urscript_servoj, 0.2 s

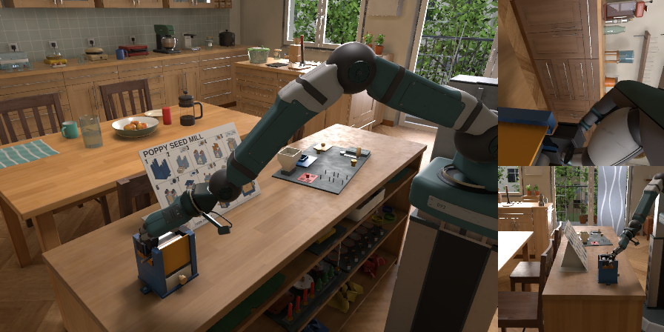R joints 45 59 82 -21 -53, 578 -538 967, 3 -70 -71, 99 -9 12, 9, tips 15 29 124, 15 62 125, 7 45 63. Torso joints 739. Base. Camera 932 106 1474, -67 -61 -42, -67 74 1
servoj([0.7810, 1.0251, 1.4397, -0.3715, -0.9208])
rq_move(230)
set_thumb([0.015, 0.029, 0.124])
set_index([0.015, 0.062, 0.125])
set_middle([0.007, 0.045, 0.063])
set_torso([0.739])
set_base([0.000, 0.000, 0.0000])

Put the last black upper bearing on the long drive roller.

servoj([0.7781, 1.0263, 1.4380, -0.3662, -0.9159])
rq_move(255)
set_thumb([0.016, 0.040, 0.122])
set_index([0.017, 0.051, 0.122])
set_base([0.000, 0.000, 0.0002])
